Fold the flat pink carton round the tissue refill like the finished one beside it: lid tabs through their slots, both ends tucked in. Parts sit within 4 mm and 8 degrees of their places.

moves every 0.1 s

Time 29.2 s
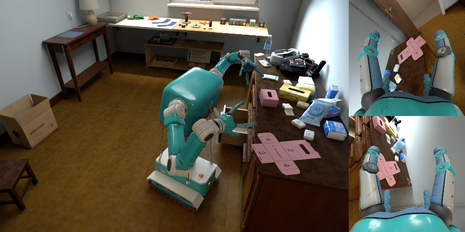C535 R578647452580516558560481422126t500427623i572500623m500572623r428500623e512704437 L629661589505526404400496494126t500573623i573500623m500427623r427500623e614681703

R499499500 L499499500
R499496501 L499496501
R499489501e493490500 L498489502e491483504
R498481501e489480501 L499482501e488471506
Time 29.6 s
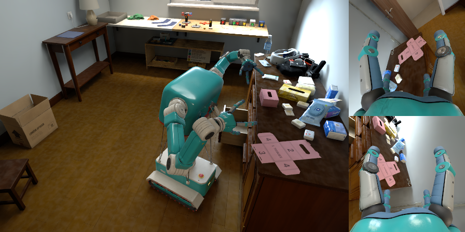C535 R578644452580516558560481422126t500427623i572500623m500572623r428500623e511702437 L629658589505526404400496494126t500573623i573500623m500427623r427500623e613678704

R496475501499500499500e490474502 L498477501500500499500e499477501
R499473501e493472501 L499473500e510488496
R501475501e495474501 L500475500e512491495
R500477500e496476502 L499477500e509489496
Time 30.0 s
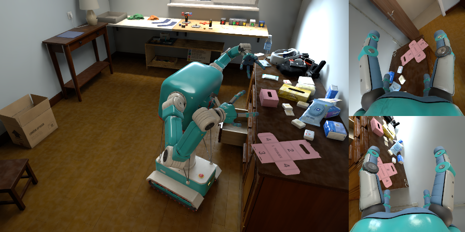C535 R578634453580516558560480423126t500427623i572500623m500572623r428500623e507691437 L628648589505526404400497494126t500573623i573500623m500427623r427500623e615670703

R499477500e496477502 L500477501e507487497
R500480500e496479502 L500480500e505488497
R500481500e496480502 L500480500e506489497
R500480500e497479502 L500479500e507489496
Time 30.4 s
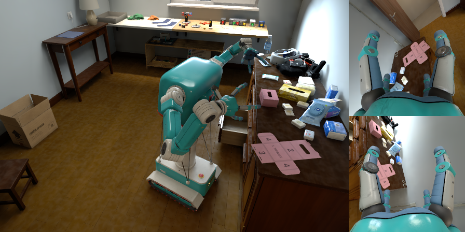C535 R578625452580516558560480422126t500427623i572500623m500572623r428500623e506681438 L628639589505526404400497494126t500573623i573500623m500427623r427500623e618664701

R500479500e497479502 L500480500e507490495
R500481500e496480502 L500482500e508492494
R500485500e496484503 L500485500500500501500e508496493
R501492500501500501500e496490502 L500491500e508503491
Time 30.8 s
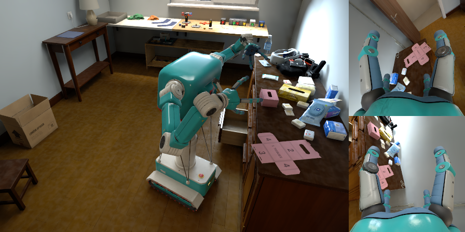C535 R578618452580516558560480422126t500427623i572500623m500572623r428500623e504672439 L629632589505526404400496494126t500573623i573500623m500427623r427500623e621661699

L500497500e507508494
R500499500500500500500
hold
hold
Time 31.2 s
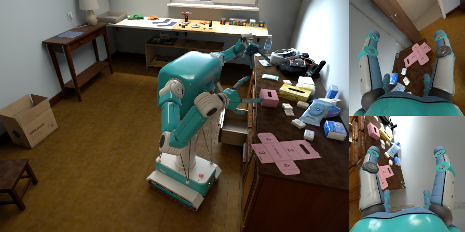C535 R578618452580517558560481422126t500427623i572500623m500572623r428500623e504671439 L629632589505526404400496494126t500573623i573500623m500427623r427500623e623663697

hold
L499498500
L497498498500501501500
L494497496499503502500
L492497494498506503500e502495498
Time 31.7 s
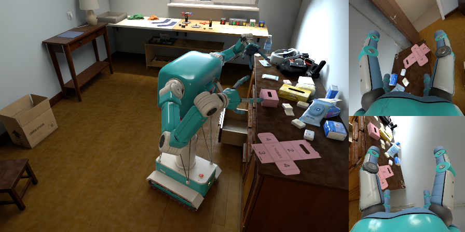C535 R578618452580517558560481422126t500427623i572500623m500572623r428500623e504671439 L628632588502526403400495496126t500573623i573500623m500427623r427500623e624662697

L489496491498507505500e503492499
L487495489497508507500e503488498
L485493488496509509500e504489498
L486492487495509511500e504487497
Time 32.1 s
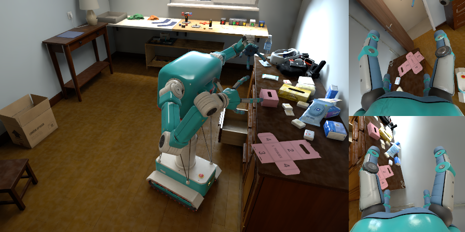C535 R578618452580517558560481422126t500427623i572500623m500572623r428500623e504671439 L622630583488521403402484508126t500573623i573500623m500427623r427500623e625657696

L488490486495508513500e505483496
L491488485494506515500e503481498
L497487484493504517500e503479495
L504488483494500519500e503478495
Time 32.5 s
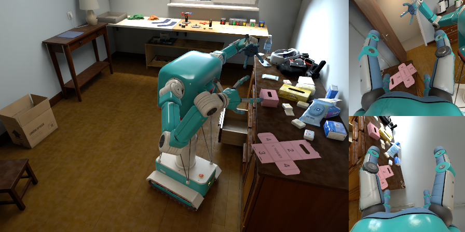C535 R578618452580516558560480422126t500427623i572500623m500572623r428500623e504671439 L618625577476509403409464520126t500573623i573500623m500427623r427500623e627649695

L514490482494496521500e503479495
L524493482495491521500e500475497
L535499484497485522500e498474496
L546506487499480522500e496473497
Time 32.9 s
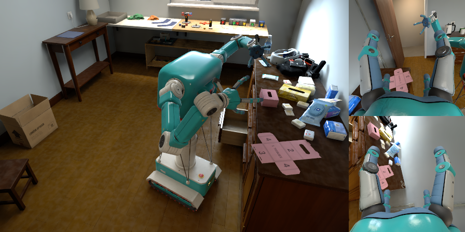C535 R578618452580517558560480422126t500427623i572500623m500572623r428500623e504671439 L629623569488496401422438512126t500573623i573500623m500427623r427500623e627638693

L556515493502475521500
L565525502505469520500
L569533514508465519500e491472496
L570542529512462519500e489473496
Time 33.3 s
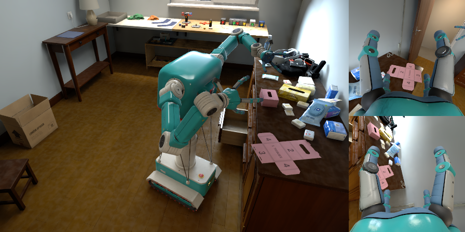C535 R578618452580517558560480422126t500427623i572500623m500572623r428500623e504671439 L657634570532505405447418478126t500573623i573500623m500427623r427500623e624627691

L569546546514460520500e487474497
L567545563512457523500e486477497
L563539578505453527500e486481499
L557532590495448530500e487486501
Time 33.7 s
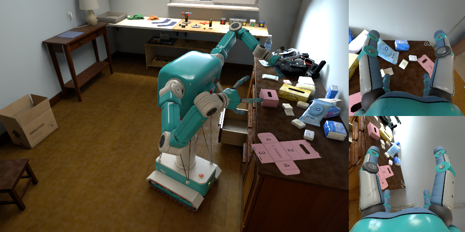C535 R578618452580517558560481422126t500427623i572500623m500572623r428500623e504671439 L688654596574537444503415447126t500573623i573500623m500427623r427500623e618617690

L546524596486445530500e488492503
L533520596480445528500e489496505
L519518593477445524500e489498505
L505517586478447520500e489499506
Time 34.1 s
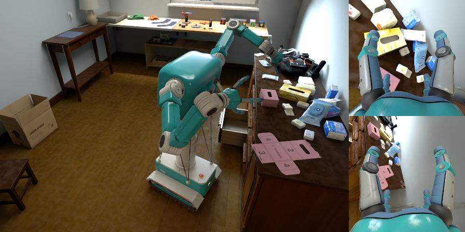C535 R578618452580517558560480422126t500427623i572500623m500572623r428500623e504671439 L703665638577563495563423499126t500573623i573500623m500427623r427500623e613614691

L493516579479449518500e490500506
L486515569479452516500e490501506
L480514559481456514500e491502506
L477512549483461513500e491502506
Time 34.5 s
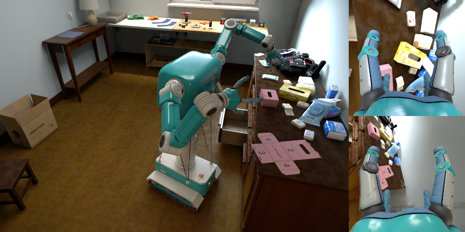C535 R578618452580517558560481422126t500427623i572500623m500572623r428500623e504671439 L697673669552583521556449565126t500573623i573500623m500427623r427500623e608614694

L476509540485465512500e492502505
L477508533487469510500e493502504
L479507525489474509500e494502504
L482505519490479507500e495502503
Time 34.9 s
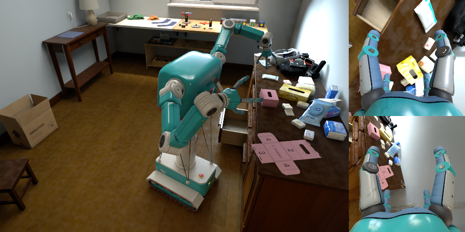C535 R578618452580517558560481422126t500427623i572500623m500572623r428500623e504671439 L687677684527594521524472593126t500573623i573500623m500427623r427500623e604615696

L485503514492483506500e496502503
L489502509495488504500e498502502
L493501505497493503500
hold
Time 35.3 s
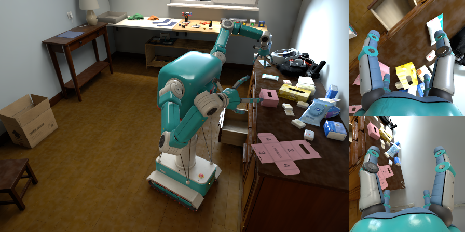C535 R578618452580517558560480422126t500427623i572500623m500572623r428500623e504671439 L682679688517597517507481598126t500573623i573500623m500427623r427500623e603615697

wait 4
L499498500
hold
hold
hold
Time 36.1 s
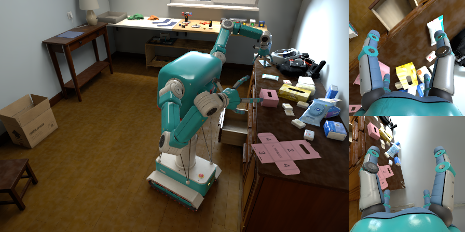C535 R578618452580517558560481422126t500427623i572500623m500572623r428500623e504671439 L681678688517597517507481598126t500573623i573500623m500427623r427500623e603615697

R495515485491500504500t500506500i494500500m500494500r506500500
R490531470482500507500t500512500i488500500m500488500r512500500
R488537464478499508500t500511500i489500500m500489500r511500500
R489537465478499509500t500509499i490500499m500490499r510500499
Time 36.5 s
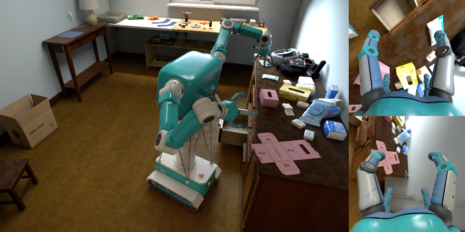C535 R575632440577538551563467429109t500439623i561500624m500561624r439500624e500669439 L681678688517597517507481598126t500573623i573500623m500427623r427500623e603615697

R490537466478500509500t500506499i490500499m500490499r510500499
R489537466478500509500t500505500i489500500m500489500r511500500e478489500
R489537465478499509500t500505500i488500500m500488500r512500500e478487500
R489537465478499509500t500506500i488500500m500488500r512500500
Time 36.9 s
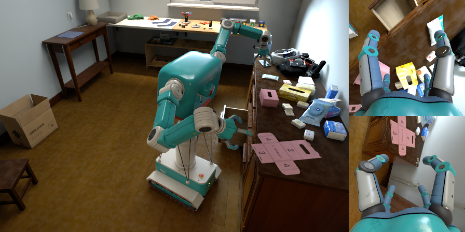C535 R570649424570562535569455443088t500446623i548500623m500548623r452500623e492665439 L681678688517597517507482598126t500573623i573500623m500427623r427500623e603615697

R490537466478500508500t500508500i494500500m500494500r506500500
R490537466478500508500t500509500i495500500m500495500r505500500
R490537466478500509500t500509500i496500500m500496500r504500500
R490538466478500509500t500501500i499500500m500499500r501500500
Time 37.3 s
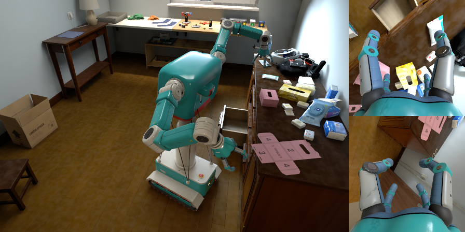C535 R565666408561579512575448460072t500457623i541500623m500541623r459500623e488665439 L681678688517597517507482598126t500573623i573500623m500427623r427500623e603615697

R490538465477500508500t500507499i485500497m500485497r515500497
R490538465477500508500t500503500i499500500m500499500r501500500
R490538466478500509500t500509499i489500498m500489498r511500498
R490539466478500509500t500501500i505500501m500505501r495500501
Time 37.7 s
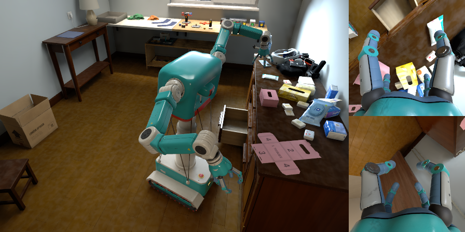C535 R561684392550585484582448478058t500463622i533500622m500533622r467500622e483668441 L681678688517597517507482598126t500573623i573500623m500427623r427500623e603615697

R490539465478500509500i505500501m500505501r495500501
R490539465478500509500
R489539465478500508500
R490536468479500508500
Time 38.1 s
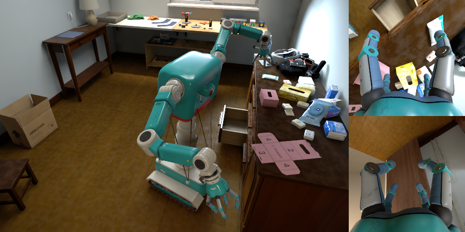C535 R556701377540581457589454495065t500461623i539500623m500539623r461500623e480673443 L681678688517597517507482598126t500573623i573500623m500427623r427500623e603615697

R494522481487500505500
R498506494
R499498499 L500499501
R499498500
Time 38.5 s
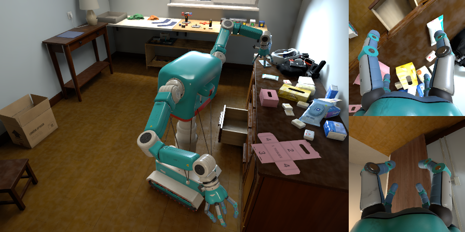C535 R555705373537579451590457499066t500461623i540500623m500539623r460500623e480676444 L681678688517597517507481598126t500573623i573500623m500427623r427500623e603615697

hold
B499500504
B497500512
B496500523
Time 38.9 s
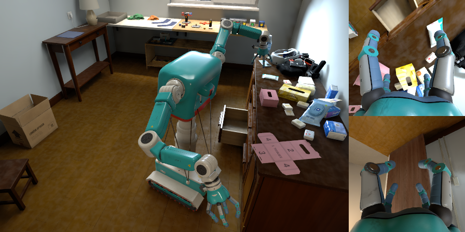C535 R559705374538579452590457501066t500461623i540500623m500539623r460500623e481676443 L679678691516597517506481598126t500573623i573500623m500427623r427500623e601615698

R500498502 L498498502 B494500533
L499499502 B492501542
R501499500 B490502550
B489503558
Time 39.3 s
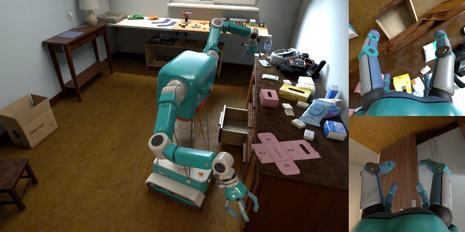C535 R579705380544579457589456511066t500461623i540500623m500540623r460500623e493676440 L661678709515597519494481598126t500573623i573500623m500427623r427500623e585615706

R501499500 L499499500 B487504566
R501499501 L499499501500499500500 B486505575
R500499501 B485506584
R501499501 B484507592
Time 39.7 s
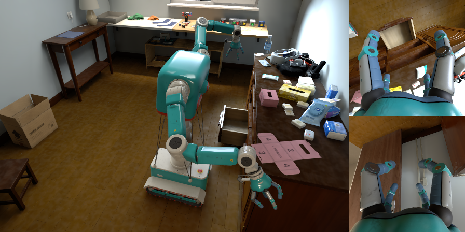C535 R608705394551579465586456527066t500461623i540500623m500540623r460500623e512676437 L630678732511597522476481595126t500573623i573500623m500427623r427500623e557615715

L499499500 B483508597
B483510601
R500499500 B483512605
L500499501 B483513607
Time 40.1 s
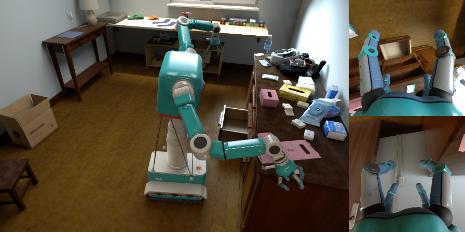C535 R642705417557579477578456545066t500461623i540500623m500540623r460500623e537676438 L587678752506597523456482588126t500573623i573500623m500427623r427500623e521615719

R500499500 B483514608
R500499500 B484516608
B485518606
B487519602
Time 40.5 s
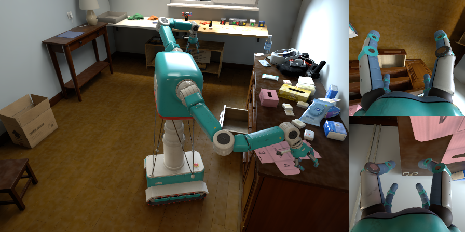C535 R668705448561579490566456561066t500461623i540500623m500540623r460500623e562676445 L541678763500597524437482576126t500573623i573500623m500427623r427500623e483615715

B490521596
B492522590
R500499500 L501500500 B493523581
L501499500 B494524569
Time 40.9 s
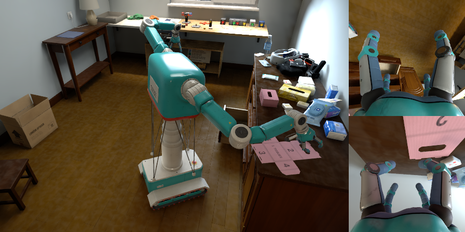C535 R687705478562579502554456572066t500461623i540500623m500540623r460500623e584676457 L503678764496597524424482563126t500573623i573500623m500427623r427500623e454615706

L501499500 B495525558
R500499500 B497526546
R499499498 L501499500 B498527535
L501498500 B500528520
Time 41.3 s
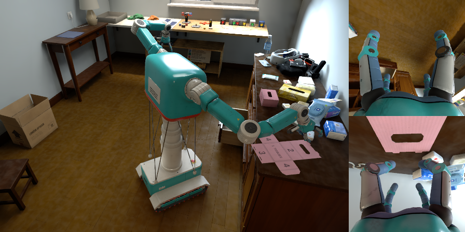C535 R695705496561579508546457577066t500461623i540500623m500540623r460500623e596676465 L484679762494597523418482555126t500573623i573500623m500427623r427500623e438615698

R499499498 L502499500500501500500
L500498500
R499499498
hold
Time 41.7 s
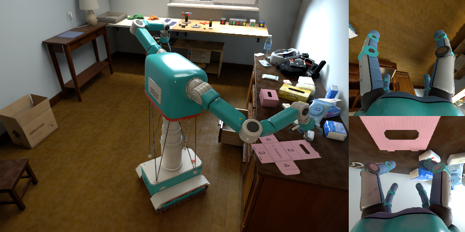C535 R696705499561579509545456578066t500461623i540500623m500540623r460500623e598676467 L482678762493597523418481554126t500573623i573500623m500427623r427500623e436615697

L500499500
hold
hold
hold
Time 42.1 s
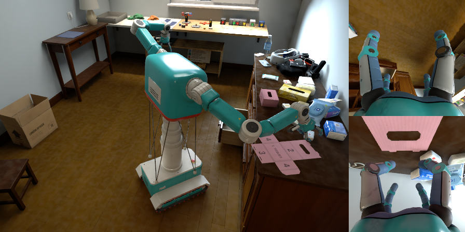C535 R696705498561579509545456578066t500461623i540500623m500540623r460500623e597676466 L483678762493597523418481554126t500573623i573500623m500427623r427500623e437615698

hold
R500501500 B500500500
R503513499500500498500
R505527498500500496500
